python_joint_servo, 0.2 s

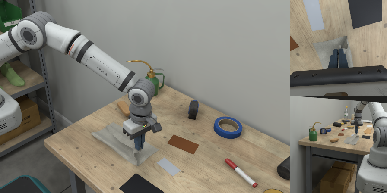R joints 67 52 66 0 62 31, 325 -628 65, -1 0 -100, -99 14 1, 3. Torso joints 545. Camera -229 -1118 781, 63 54 -57, 67 -74 4
arm.servo_j([1.170, 0.912, 1.152, -0.004, 1.084, 0.545])
arm.gripper.move(0.003)
torso.move(0.545)

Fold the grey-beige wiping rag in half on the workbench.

arm.servo_j([1.143, 0.997, 1.051, -0.005, 1.100, 0.450])
arm.gripper.move(0.006)
